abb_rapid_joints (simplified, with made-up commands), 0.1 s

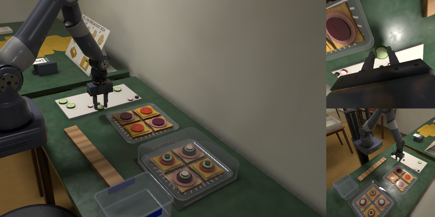R joints -16 52 97 1 31 107, 458 117 861, -1 0 -100, -100 3 1, 38. Torso joints 586. Base. Camera -27 -1044 1599, 51 69 -51, 83 -56 6
MoveAbsJ [-16.0,52.1,96.9,0.7,31.4,107.1], v10, fine, tool0;
g_MoveTo 37.8;
Set_torso [586.2];
Set_base [0.0,0.0,0.0];

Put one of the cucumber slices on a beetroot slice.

MoveAbsJ [-9.8,54.1,90.8,0.1,35.4,101.3], v400, fine, tool0;
g_MoveTo 37.7;
